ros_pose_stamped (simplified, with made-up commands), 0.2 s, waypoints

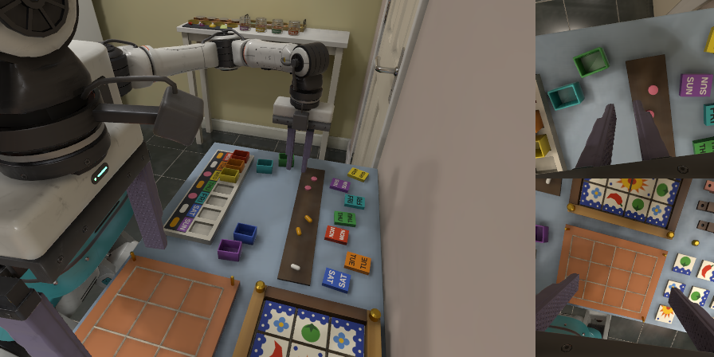R 318 -208 224, 0 0 -100, 0 -100 0, 128. L 471 278 54, -1 0 -100, 99 -11 -1, 26. Base. Camera 474 -357 504, -9 78 -62, 99 14 3
right_pose: {position: {x: 0.3179, y: -0.2084, z: 0.2237}, orientation: {x: 1.000, y: 0.000, z: 0.000, w: 0.000}}
right_gripper: {position: 0.1280}
left_pose: {position: {x: 0.4710, y: 0.2779, z: 0.0535}, orientation: {x: -0.744, y: -0.669, z: 0.006, w: 0.003}}
left_gripper: {position: 0.0258}
base: {forward: 0.0000, left: 0.0000, turn_left: 0.000}

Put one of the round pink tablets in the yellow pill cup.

right_pose: {position: {x: 0.3177, y: -0.2091, z: 0.2232}, orientation: {x: 1.000, y: 0.000, z: 0.000, w: 0.000}}
left_pose: {position: {x: 0.5056, y: 0.2828, z: 0.0435}, orientation: {x: -0.743, y: -0.669, z: 0.008, w: -0.001}}
base: {forward: 0.0000, left: -0.0001, turn_left: 0.000}
